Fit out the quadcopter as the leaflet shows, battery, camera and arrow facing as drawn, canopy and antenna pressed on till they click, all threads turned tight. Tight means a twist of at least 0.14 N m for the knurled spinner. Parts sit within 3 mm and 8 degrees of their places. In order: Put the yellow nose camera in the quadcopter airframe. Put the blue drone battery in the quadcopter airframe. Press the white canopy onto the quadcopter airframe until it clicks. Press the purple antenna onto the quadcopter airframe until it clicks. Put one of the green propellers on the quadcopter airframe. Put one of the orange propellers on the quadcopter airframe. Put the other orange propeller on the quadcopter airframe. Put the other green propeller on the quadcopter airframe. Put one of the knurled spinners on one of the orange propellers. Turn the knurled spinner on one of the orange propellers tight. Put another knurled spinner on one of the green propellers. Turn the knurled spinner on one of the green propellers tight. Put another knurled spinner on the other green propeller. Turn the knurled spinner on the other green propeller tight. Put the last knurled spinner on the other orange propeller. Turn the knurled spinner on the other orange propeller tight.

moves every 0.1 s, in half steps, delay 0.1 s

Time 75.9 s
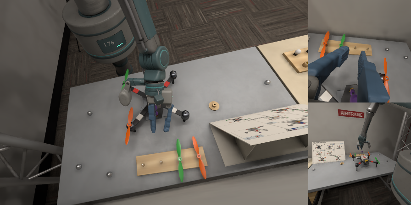C562 R490629289493569428400498508030e468500372

B535537500
B528530500
B520522500
R494496501500500500500 B512513500
hold
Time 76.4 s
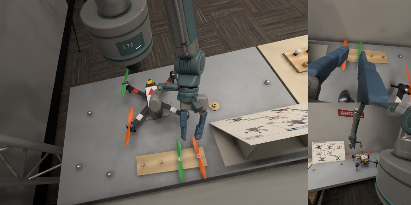C562 R515629283492569428400498508030e493499366

hold
R497498502
hold
hold
hold
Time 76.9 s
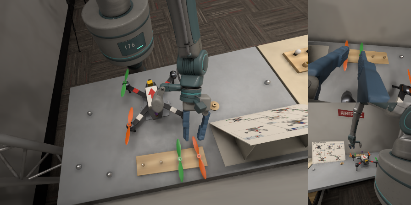C562 R516629282492569428400498508030e494500365

hold
R509508488500496500500
R521524473499490498500
R529548464499484498500
R530566461499476498505
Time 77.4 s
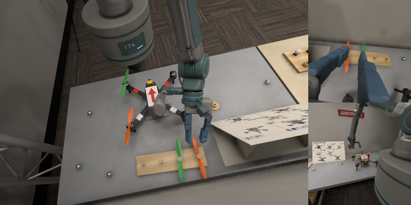C562 R518632279495569428400498505030e495503363

R525574468498474497500
R516568476498478497500
R509554483498484497500
R503540486499490498500
R502526492
